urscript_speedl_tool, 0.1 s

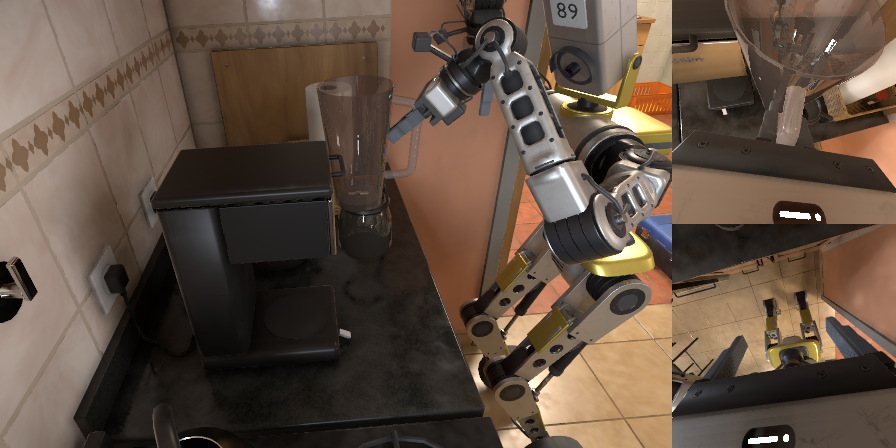R 288 305 953, 0 100 0, -7 0 100, 110. L 92 283 729, -67 70 23, 33 0 94, 16. Camera 610, -2 54 84, 100 4 0

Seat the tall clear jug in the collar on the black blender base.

speedl(in_tool([0.000, 0.000, 0.000, 0.00, 0.00, 0.00]), a=5) # right
rq_move(0) # right
speedl(in_tool([0.142, 0.054, 0.165, 0.00, 0.00, 0.00]), a=5) # left
rq_move(255) # left
